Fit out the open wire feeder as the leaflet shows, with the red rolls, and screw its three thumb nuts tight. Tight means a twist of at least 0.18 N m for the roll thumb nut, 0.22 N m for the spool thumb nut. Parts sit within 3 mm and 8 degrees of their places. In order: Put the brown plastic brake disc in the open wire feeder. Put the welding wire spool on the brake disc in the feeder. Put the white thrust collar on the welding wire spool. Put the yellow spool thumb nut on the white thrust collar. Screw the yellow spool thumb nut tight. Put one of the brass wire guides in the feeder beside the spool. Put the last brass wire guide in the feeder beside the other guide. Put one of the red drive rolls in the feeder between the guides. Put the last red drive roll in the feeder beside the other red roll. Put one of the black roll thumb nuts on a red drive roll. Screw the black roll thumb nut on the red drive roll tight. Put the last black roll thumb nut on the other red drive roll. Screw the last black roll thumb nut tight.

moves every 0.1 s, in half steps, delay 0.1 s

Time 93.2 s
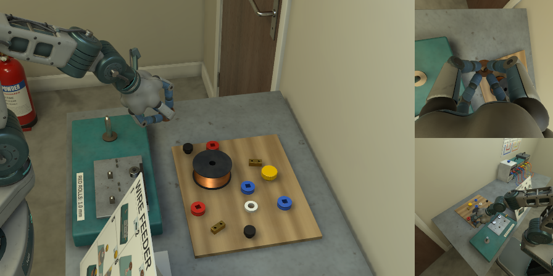C542 R474700497539583539571500429023t500479656i522500657m500521657r480500656e394610439

R452486502483498524500
R454488502478500527500
R452490502474500528500
R449490503472500528500
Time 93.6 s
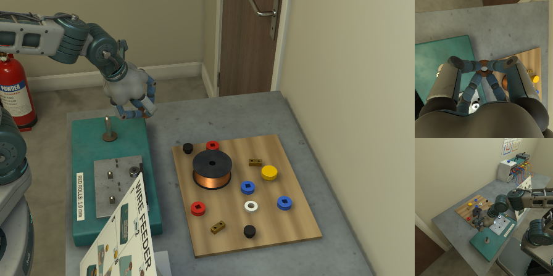C542 R463698496525593528571503429023t500479656i522500657m500521657r480500656e393610440

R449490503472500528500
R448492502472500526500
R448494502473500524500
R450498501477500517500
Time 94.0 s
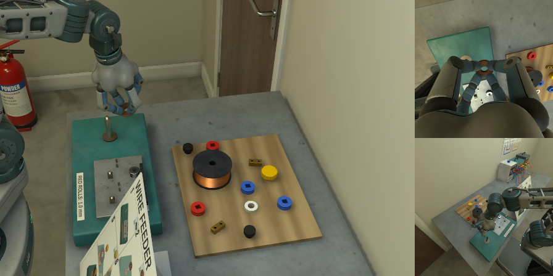C542 R451696496507599510571502429023t500479656i522500657m500521657r480500656e396610444

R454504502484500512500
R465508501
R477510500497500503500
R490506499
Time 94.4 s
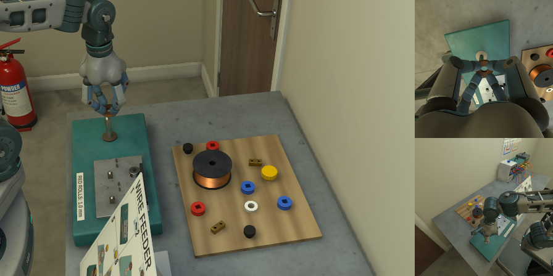C542 R443697496500600501570500429023t500479656i522500657m500521657r480500656e395610446

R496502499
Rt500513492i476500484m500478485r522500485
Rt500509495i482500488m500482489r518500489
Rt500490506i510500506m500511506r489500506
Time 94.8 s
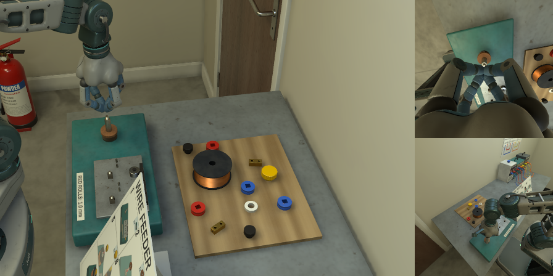C542 R442698496500600500570500429001t500489651i509500651m500509651r491500651e395610446

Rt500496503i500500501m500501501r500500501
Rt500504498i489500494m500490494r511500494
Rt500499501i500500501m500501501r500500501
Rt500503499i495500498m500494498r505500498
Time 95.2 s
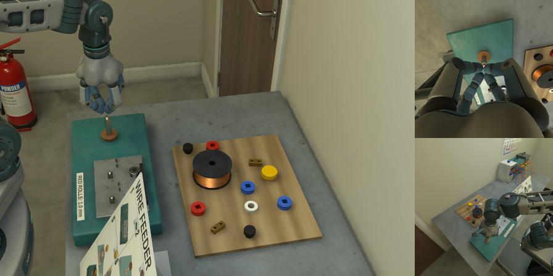C542 R442698496500600500570500429005t500487653i510500653m500511653r490500653e395610446

Rt500493503i508500504m500508504r492500504
Rt500496503i508500504m500506504r492500504
Rt500488503i515500504m500514504r485500504
R499504498502500499500t500481501i522500502m500521502r478500502
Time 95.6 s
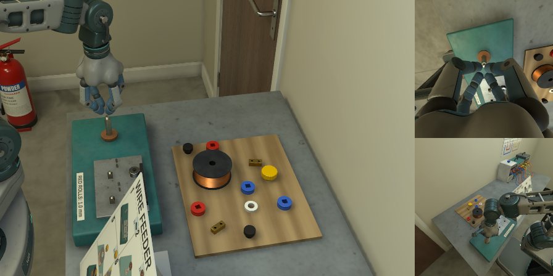C542 R442698496500600500570500429019t500480657i518500657m500518657r482500657e395610446

R499508498505500495500t500483500
R497512497511500489500
R495514495515500483500
R494516492519500482500
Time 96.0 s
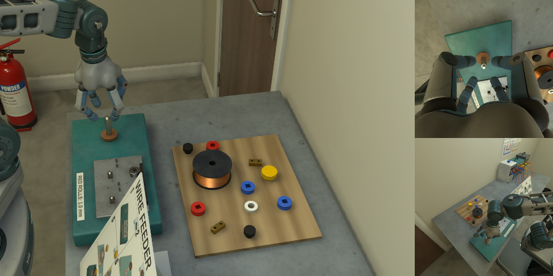C542 R441700496507600507571500429053t500464657i536500658m500536658r464500658e390610442

R494518492520500480500
R495516495519500482500
R495512497514500485500
R499510498509500490500
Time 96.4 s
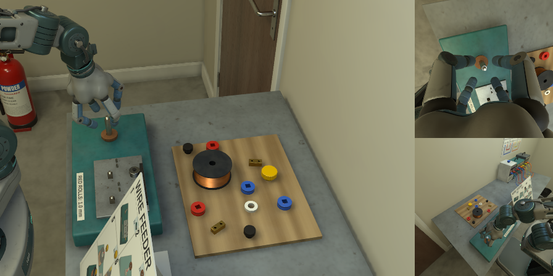C542 R440704495519596520571501429054t500463657i537500658m500537658r464500658e382610436

R501508498505500495500
R500504500
hold
R500500500501500498500
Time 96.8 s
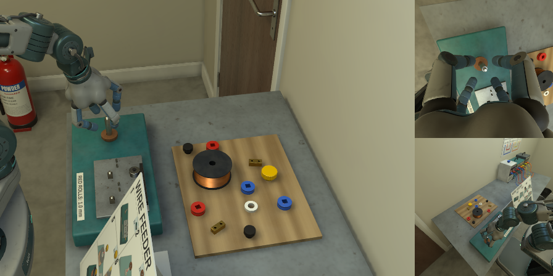C542 R441705495521595523571501429054t500463657i537500658m500537658r464500658e381610435

hold
R500500500500500500500
hold
hold
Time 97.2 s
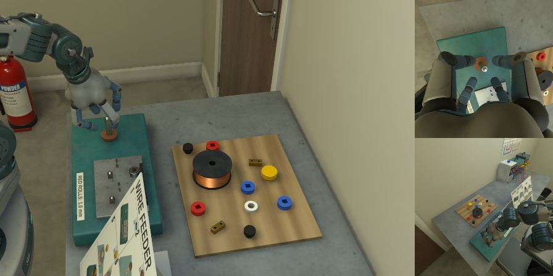C542 R441705495521595523571501429054t500463657i537500658m500537658r464500658e381610435

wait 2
R500504500498500501500
R502512501495500505500
R503518503491500510500
R507524504486500515500
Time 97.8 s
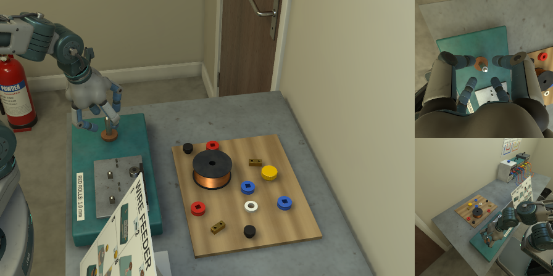C542 R441706495519596520571501429054t500463657i537500658m500537658r464500658e385610438

R507528506480500520500
R507530506478500521500
R505528505481500518500
R503524503486500513500
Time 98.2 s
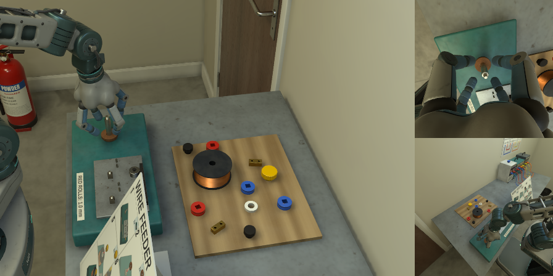C542 R442712496506600506571500429054t500463657i537500658m500537658r464500658e396610448

R502522501492500508500
R500522500497500505500t500506500i494500500m500494500r506500500
R500520500t500512500i487500500m500488500r512500500
R500518500500500500500t500512500m500488500r512500500
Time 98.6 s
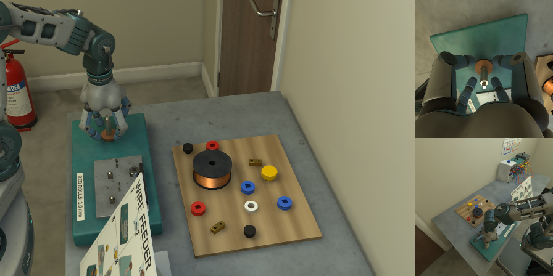C542 R442717496500600500570500429049t500466657i534500658m500534658r466500658e401612452

Rt500512500i487500500m500487500r512500500
Rt500504498i492500497m500492497r507500497
Ri492500496m500492496r508500496
hold
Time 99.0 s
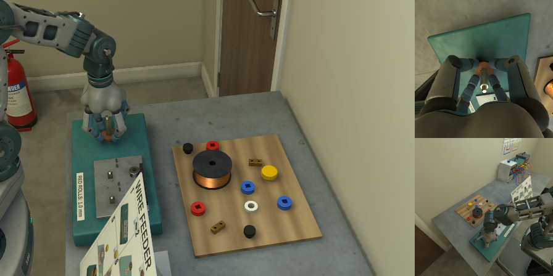C542 R442718496500600501571500429036t500473658i527500658m500528658r472500658e401612453

R500506500i493500496m500493496r507500496
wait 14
R500502500
hold
hold
hold
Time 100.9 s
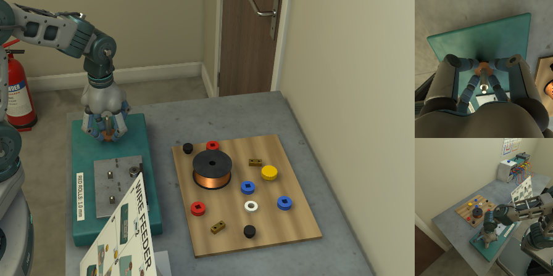C542 R442718496500600500571500429037t500472657i528500657m500529657r472500657e402612453

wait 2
Rt500502499i497500499m500497499r503500499
Rt500499500i501500500m500501500r499500500
Rt500498500i502500500m500502500r498500500
Rt500496500i504500500m500504500r496500500
Rt500492500i508500500m500507500r492500500
Rt500491500i509500500m500509500r491500500
Rt500494501i506500501m500506501r494500501
Rt500498501r498500501
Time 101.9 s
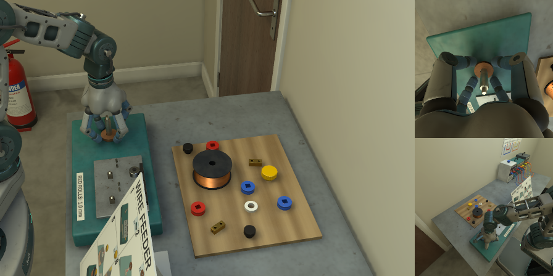C542 R442719496500600500570500429054t500463657i536500657m500536657r464500657e402612453

hold
Ri499500500m500499500
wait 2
R500488500
R500474500
R501456498
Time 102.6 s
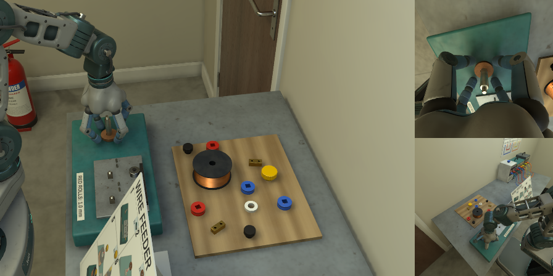C542 R442716496500600500571500429054t500463658i536500658m500536658r464500658e400611452

R501448498502500499500
R500458500
R500478500
R500492500
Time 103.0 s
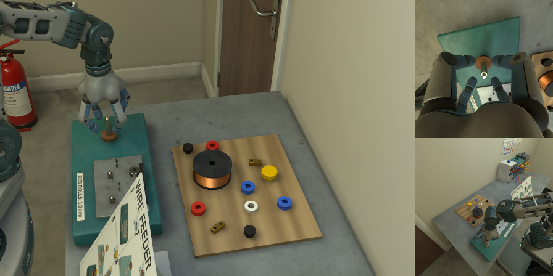C542 R442708496501600502571501429054t500463658i536500658m500536658r464500658e397610448

hold
hold
hold
hold
hold
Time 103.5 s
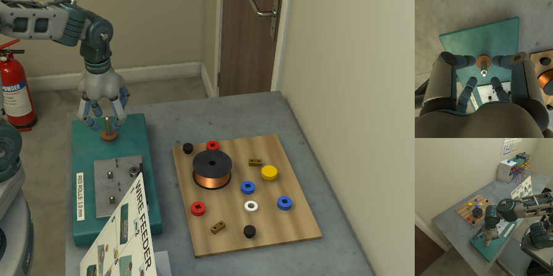C542 R442708496501600502571501429054t500463658i536500658m500536658r464500658e397610448

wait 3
R502488499t500489500i512500500m500512500r488500500
R505476497502500499500t500477500i523500500m500523500r476500500
R512466495506496493500t500472500i529500500m500529500r471500500
R522460489512492487500
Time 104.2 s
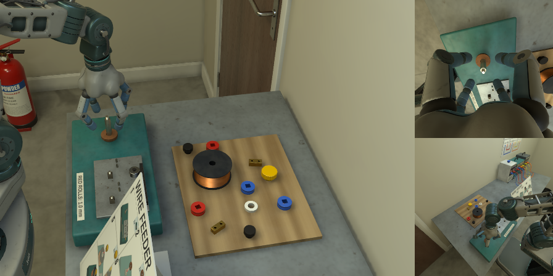C542 R443703495503600504571501430091t500444658i554500658m500554658r445500658e395610445

R536464483516490479500
R548474476517488474500
R553486473518486472500
R555496473517488469500
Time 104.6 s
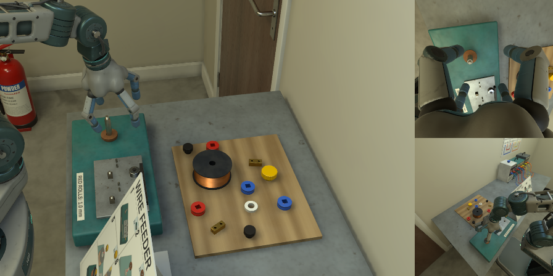C542 R452698491519597517577496436113t500434658i566500658m500566658r434500658e389610436

R552502475515488469500
R549506478513490468500
R547508479510492472500
R545510479504492476500e492500506
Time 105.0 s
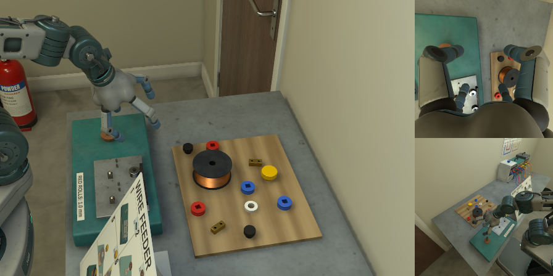C542 R464699487537589528580485442113t500434658i566500658m500566658r434500658e385611432

R550512476499490481500e508496523
R558516476492490485500e527494530
R574522470487488486500e553494527
R584528465485486486500
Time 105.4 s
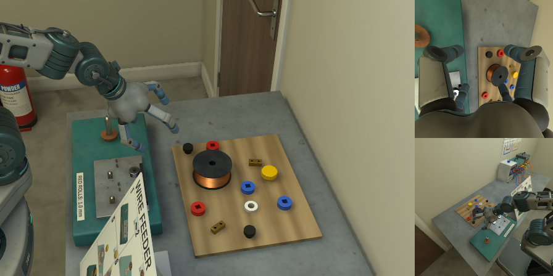C542 R476702482545585527582473449113t500434658i566500658m500566658r434500658e391610437

R580528466487486486500
R566526472486488490500
R553520479485490500500
R548516482483492510500
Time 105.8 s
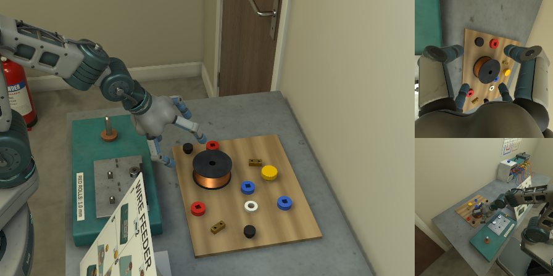C542 R491707476547585523584464460113t500434658i566500658m500566658r434500658e405610440

R551518481480492520500
R551520481479492523500
R548518482484492521500
R542516484490494516500
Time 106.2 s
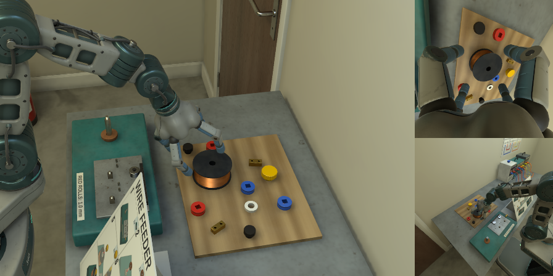C542 R501711472533593513591472470113t500434658i566500658m500566658r434500658e422612442

R530512487495496509500
R523508490
R512504495500500500500
hold
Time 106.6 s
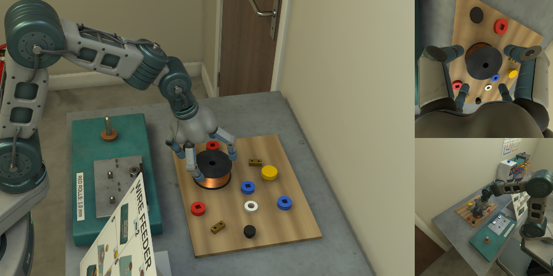C542 R506713469529595511593475472113t500434658i566500658m500566658r434500658e429614442

R500500500
hold
hold
hold
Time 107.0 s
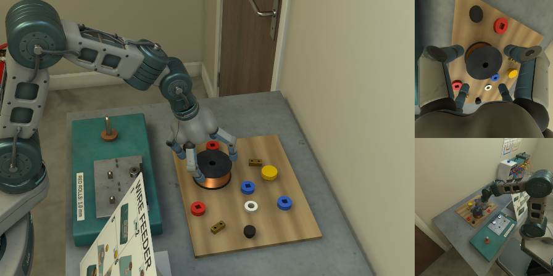C542 R506713470529595511593475472113t500434658i566500658m500566658r434500658e429614442

hold
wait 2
R503502503499500504500
R505506503495500509500
R512512503493500517500
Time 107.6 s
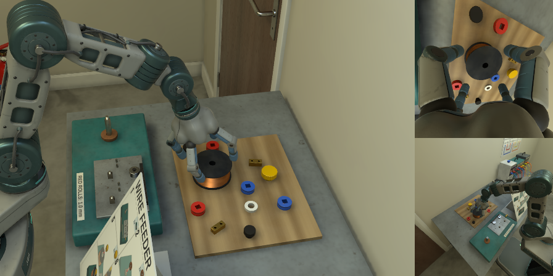C542 R506714470526596510593477473113t500434658i566500658m500566658r434500658e431615443

R514516504492500523500
R515518504491500527500
R515518506490500528500
R512516503491500525500
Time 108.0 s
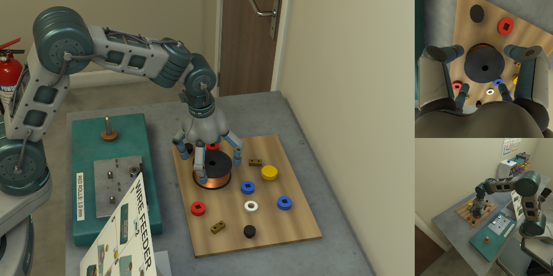C542 R509718471508600503596493474113t500434658i566500658m500566658r434500658e443621445

R508516502493500517500
R504520501497500510500
R502526501499500504500t500504500i496500500m500496500r504500500
R501526498
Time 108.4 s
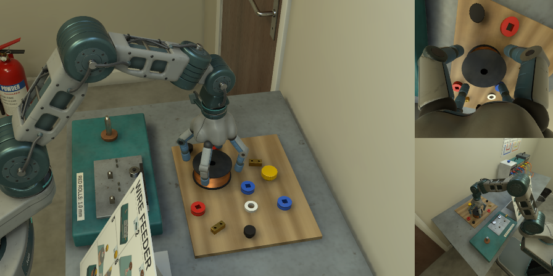C542 R510722471499600500596501474113t500434658i566500658m500566658r434500658e450625447

R498520499t500504500m500496500r504500500
R498512499t500504500i496500500m500496500r505500500
R500504500t500505500i496500500m500496500
Ri496500500m500495500r505500500
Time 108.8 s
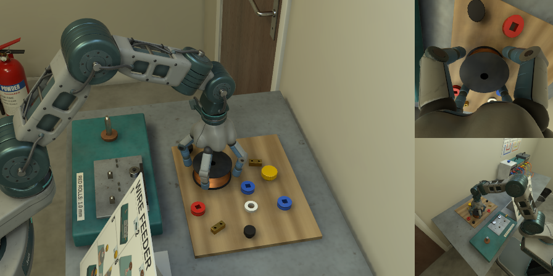C542 R510725471500600500596500474102t500440658i561500658m500561658r439500658e450626447

Rt500505500i496500500m500495500r505500500
Rt500505500i495500500m500495500r505500500
Rt500505500m500495500r505500500
Rt500505500i495500500m500495500r505500500
